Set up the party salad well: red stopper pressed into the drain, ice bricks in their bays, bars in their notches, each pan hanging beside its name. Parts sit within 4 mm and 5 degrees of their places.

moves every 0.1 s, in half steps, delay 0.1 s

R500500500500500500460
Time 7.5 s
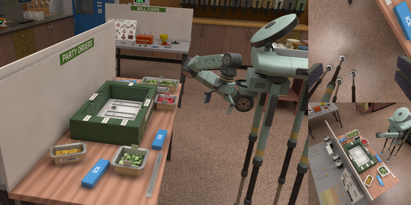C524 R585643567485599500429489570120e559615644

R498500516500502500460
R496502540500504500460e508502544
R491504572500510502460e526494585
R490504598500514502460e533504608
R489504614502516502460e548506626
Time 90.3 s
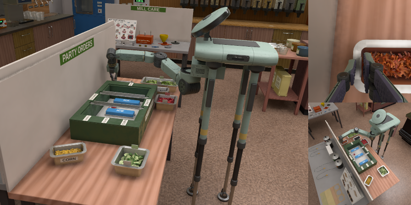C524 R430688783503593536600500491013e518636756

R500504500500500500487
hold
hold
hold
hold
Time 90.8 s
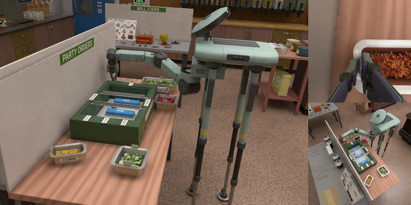C524 R430688783503593536600500491003e519636756

hold
hold
hold
hold
hold
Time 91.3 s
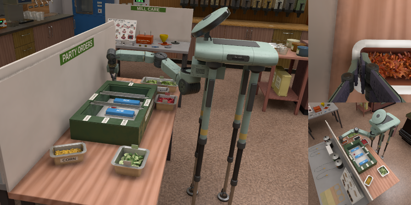C524 R430688783503593536600500491002e519636756

R500486500
R500464500
R501434496498498500500
R499412490498492498500
R498402471500486498500
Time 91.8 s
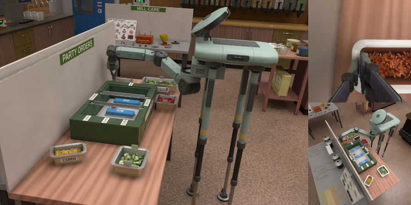C524 R430677782502594535600500493002e518631754

R497406453502482498500
R496414429500478498500
R495428410500476498500
R493442396500474498500
R494454390500474498500
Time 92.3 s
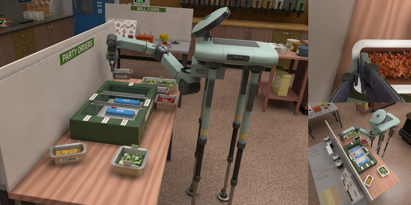C524 R429658767497593536599499510002e519621751

R495466384498472498500e492484485
R495474384498472498500
R493484382498472498500
R493488380500472498500
R495492382500470500500
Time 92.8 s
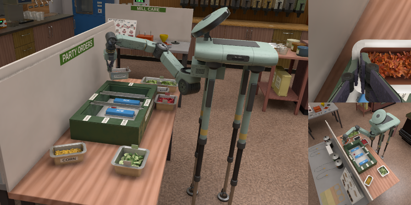C524 R428651737489593534594499534002e517616747

R495494382500470500500
R493496380498470498500
R493498380500470498500
R494500378500470498500
R494500378500468498500
